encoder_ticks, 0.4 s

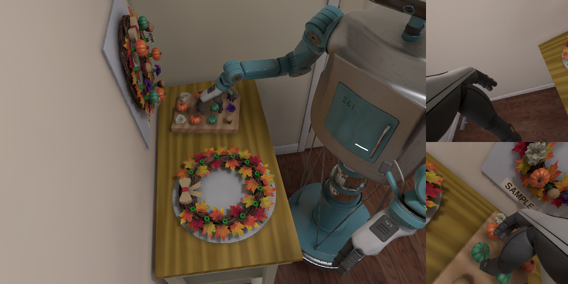R joints -16 26 29 116 19 -73 25, 334 -507 109, 0 1 -100, 80 -59 0, 56, tips 15 12 125, 21 82 126, 4 83 125. L joints 120 67 -109 134 66 -73 72, 422 250 357, 0 0 -100, -100 0 0, 96, tips 15 12 123, 21 -106 124, 4 -106 125. Torso joints 405. Base. Camera 743 291 1046, -27 -55 -79, -83 55 -10
1862,2346,2379,3369,2260,1220,2330,56,15,12,125,21,82,126,4,83,125,3411,2805,813,3573,2804,1216,2863,96,15,12,123,21,-106,124,4,-106,125,405,0,0,2048

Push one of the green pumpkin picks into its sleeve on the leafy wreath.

1867,2330,2359,3330,2237,1263,2328,56,15,11,125,21,82,126,4,83,125,3411,2805,813,3572,2804,1216,2863,96,15,12,123,21,-106,124,4,-106,125,404,0,0,2048
